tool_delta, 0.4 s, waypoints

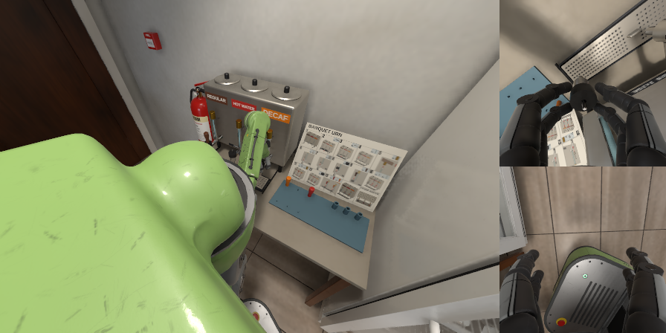R 288 1062 -180, 5 99 -14, -52 -9 -85, 126, tips 18 -74 147, 18 74 147, -18 74 147, -18 -74 147. L 50 591 590, 10 98 15, -38 -10 92, 33, tips 19 25 146, 18 -24 145, -18 -23 145, -18 25 147. Base. Head 58 46. Camera 1498, 0 72 70, 100 0 0

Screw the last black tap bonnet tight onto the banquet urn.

Rt500500500i500500500m500500500r500500500 L501500499500499392503t500501500i500498501m500497502r500500500 B500500500
